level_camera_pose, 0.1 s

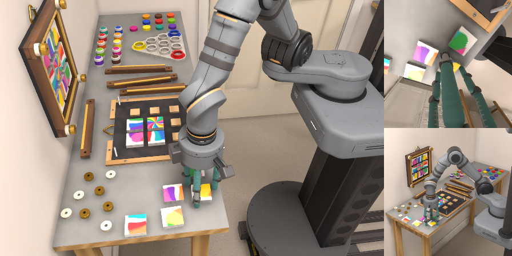R 20 684 488, 0 100 0, 19 0 98, 67. Camera 700, 0 69 72, 100 0 0
R505671372500600500519500598067

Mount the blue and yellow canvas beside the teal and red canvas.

R505671372500600500518500598067
